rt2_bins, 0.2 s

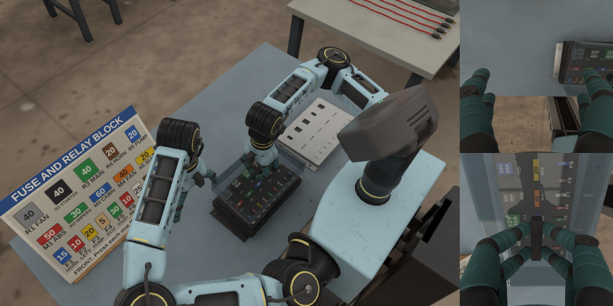R 337 -12 146, 0 -1 -100, -100 4 0, 7, tips 19 -11 130, 19 12 130, -19 11 130, -19 -12 130. L 379 204 254, 0 0 -100, 0 -100 0, 112, tips 19 66 131, 19 -66 131, -19 -66 131, -19 66 131. Base. Camera 19 456 1026, 39 -43 -82, -75 -66 -2

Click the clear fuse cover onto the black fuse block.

0 128 128 121 128 128 129 255 128 128 128 128 128 128 128 128 128 128 128 128 128 128 128 128 128 128 0 128 128 128 128 128 128 128 128 128 128 128 128 128 128 128
